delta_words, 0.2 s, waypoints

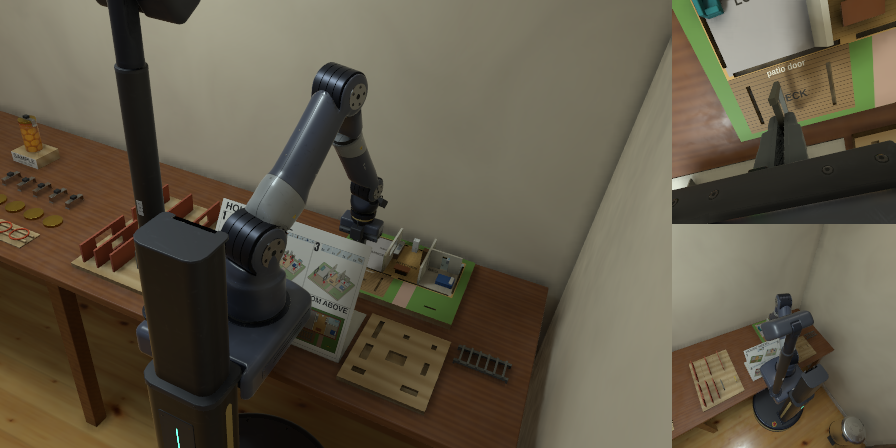R 139 970 1241, 0 100 0, 91 0 -41, 5. Base. Camera 1062, 5 57 82, 100 -8 0

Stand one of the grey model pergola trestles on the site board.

R right 44 down 1 near 19 tipaway 0 close 5 B500500500
